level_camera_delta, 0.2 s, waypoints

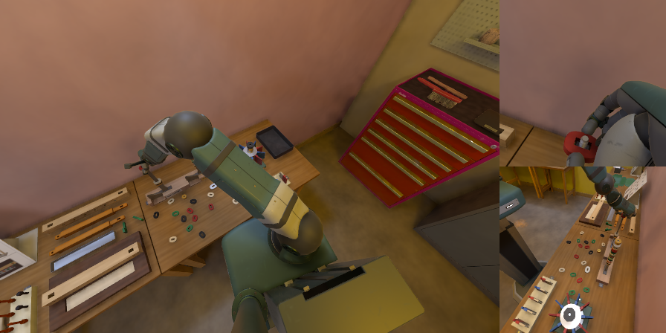R -496 694 431, -42 88 -22, -46 0 89, 13, tips 18 26 106, 18 65 108, 7 43 68. Base. Camera 978, 0 84 54, 100 0 0

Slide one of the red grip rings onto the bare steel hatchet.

R499528500498503503497t500501499i501497499m500500501 B500500500
